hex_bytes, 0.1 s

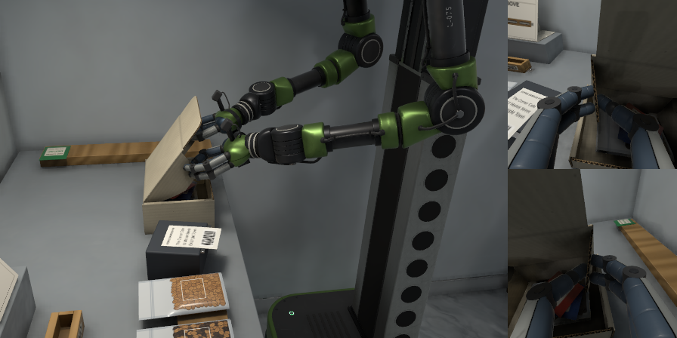R -165 505 1205, -93 35 -10, -10 1 100, 0, tips 0 -12 144, 12 4 147, -12 3 140. L -130 505 1004, -91 35 -23, -25 -1 97, 0, tips 0 12 144, 12 -4 146, -12 -3 141. Base. Camera 1463, 1 45 89, 100 -3 0

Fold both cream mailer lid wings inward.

79780C7F68248857EEFFF8008008008008008008008008007977EB7F67C686F816FFF8008008008008008008008257F1800800800
